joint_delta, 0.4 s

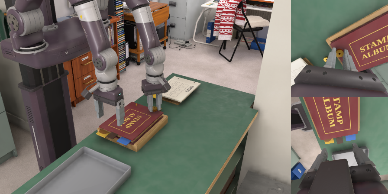R joints 1 32 33 94 1 20 -92, 436 -192 133, 1 1 -100, 100 0 1, 81. L joints -20 51 30 70 0 29 161, 483 32 75, 0 0 -100, -63 -78 0, 24. Torso joints 855. Base. Camera 1049 -892 747, -48 72 -50, 84 55 -1

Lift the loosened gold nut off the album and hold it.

L500485499509499508528476 B500500500
